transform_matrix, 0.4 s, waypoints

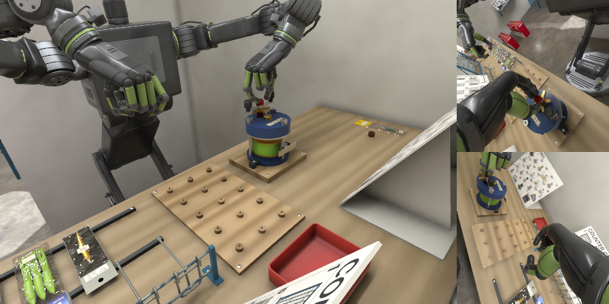R 465 -171 233, -1 0 -100, 77 64 0, 13, tips 18 27 106, 18 67 108, 6 43 74, -10 40 66, -22 39 60. L 462 159 189, 0 2 -100, 35 94 2, 17, tips 15 -31 124, 25 -64 126, 6 -62 125, -10 -42 56, -22 -42 51. Base. Camera 920 -343 408, -67 55 -49, 66 75 -7
right matrix: -0.637 0.771 -0.007 0.465 0.771 0.637 0.004 -0.171 0.008 -0.003 -1.000 0.233; gripper: 0.013; thumb: 0.018 0.027 0.106; index: 0.018 0.067 0.108; middle: 0.006 0.043 0.074; ring: -0.010 0.040 0.066; little: -0.022 0.039 0.060
left matrix: -0.935 0.354 -0.001 0.462 0.354 0.935 0.020 0.159 0.008 0.018 -1.000 0.189; gripper: 0.017; thumb: 0.015 -0.031 0.124; index: 0.025 -0.064 0.126; middle: 0.006 -0.062 0.125; ring: -0.010 -0.042 0.056; little: -0.022 -0.042 0.051
base: 0.000 0.000 0.000

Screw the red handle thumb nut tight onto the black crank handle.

right matrix: -0.637 0.771 -0.006 0.464 0.771 0.637 0.005 -0.171 0.008 -0.002 -1.000 0.233; gripper: 0.014; thumb: 0.018 0.026 0.106; index: 0.017 0.068 0.108; middle: 0.006 0.044 0.074; little: -0.021 0.039 0.059
left matrix: -0.895 -0.447 -0.003 0.460 -0.447 0.895 0.010 0.161 -0.002 0.010 -1.000 0.193; gripper: 0.019; thumb: 0.015 -0.030 0.124; index: 0.024 -0.064 0.126; middle: 0.006 -0.064 0.125; ring: -0.010 -0.040 0.062; little: -0.021 -0.040 0.056
